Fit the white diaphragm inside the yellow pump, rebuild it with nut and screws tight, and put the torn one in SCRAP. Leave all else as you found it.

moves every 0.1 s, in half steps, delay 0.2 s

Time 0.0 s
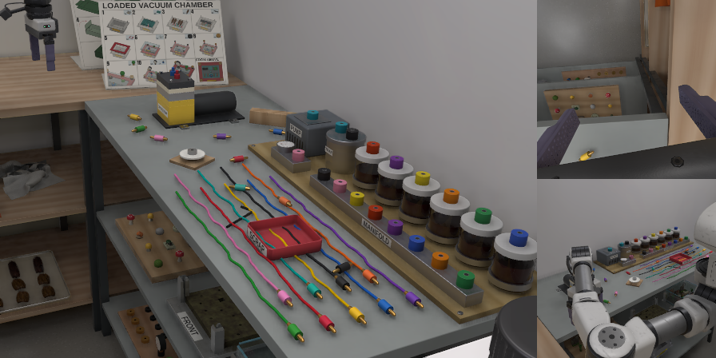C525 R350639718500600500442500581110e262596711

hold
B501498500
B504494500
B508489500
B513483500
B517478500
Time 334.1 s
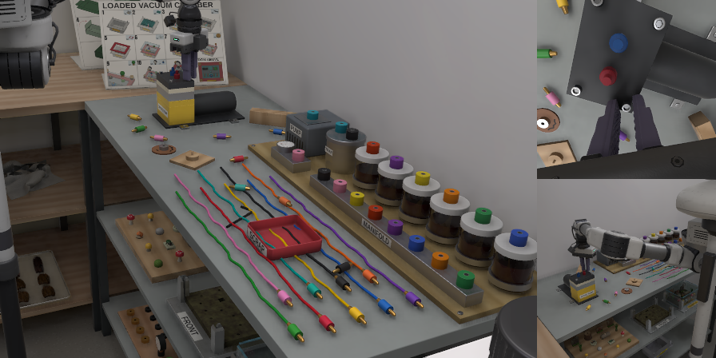C525 R451643712500600499542500591015e365578688

R500500500500538500500
R500500500500574500500
R500500500500598500500
R500500500500608500500
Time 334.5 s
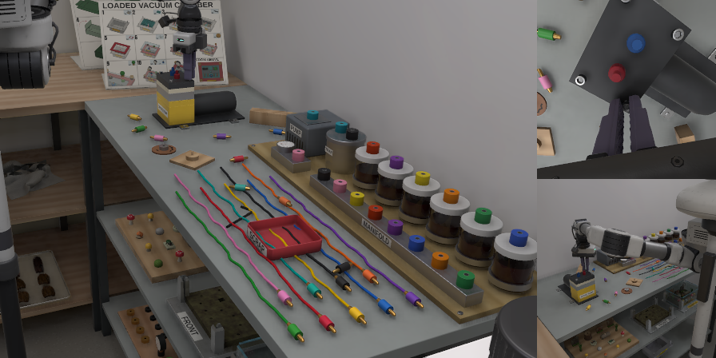C525 R451642712500600499535501594008e365577687

R500500500500612500500
R500500500500612500500e498530508
R500500500500610500500
R500500500500610500500
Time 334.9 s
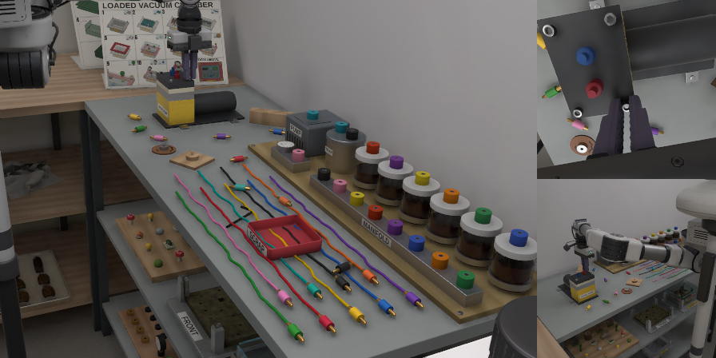C525 R451642712500600499591500542008e364582689

R499500497500612500500
R498502499500612500500
R498502499500612500500
R498502499500612500500
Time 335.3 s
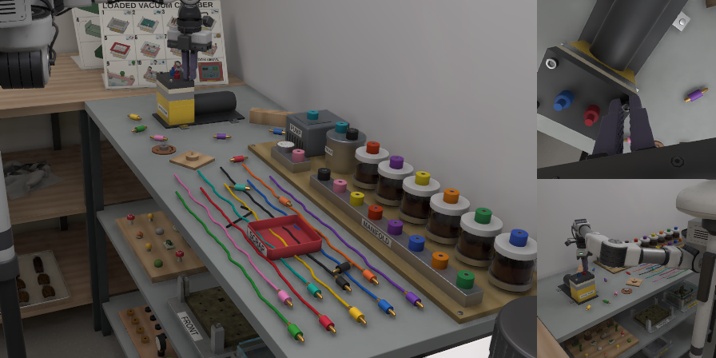C525 R451642712500600499592500461008e364587690

R498502499500612500500
R498502499500610500500
R498502499500610500500
R498502499500612500500
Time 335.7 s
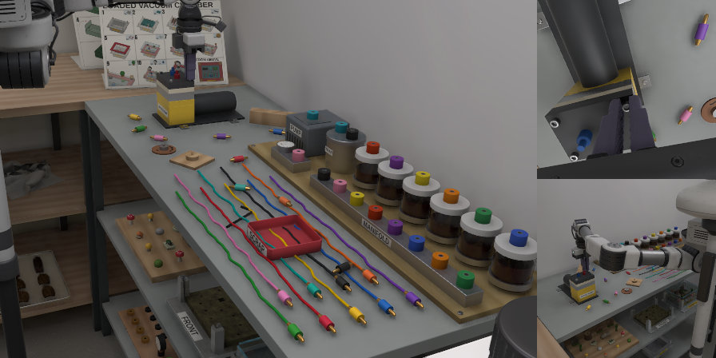C525 R451642712500600499532499405008e364590690

R498502499500612500500
R498502499500612500500e501518503
R498502499500610500500
R498502499500610500500
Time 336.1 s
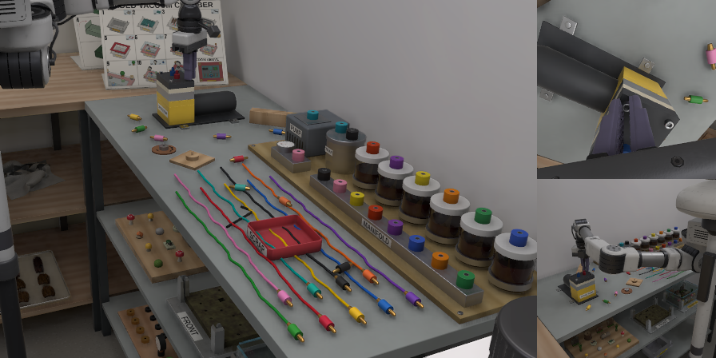C525 R451642712500600499452499412008e364592691

R500502500501612498500
R500502500501612498500
R500502500500612500500
R500502500500612500500
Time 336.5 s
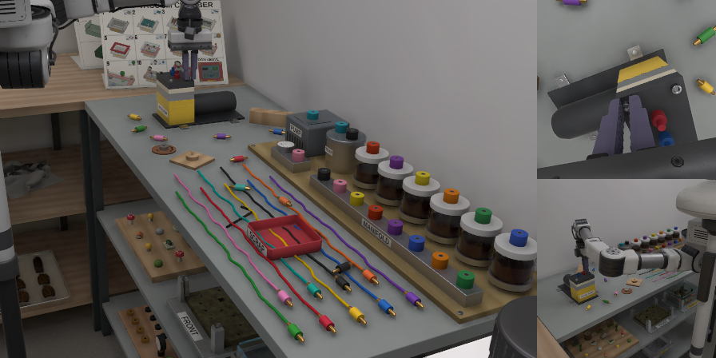C525 R451642712500600499403500477008e365595691

R500502500500608500510
R500502500500598500508
R500502500500580500500
R500502500500548500500e502510501
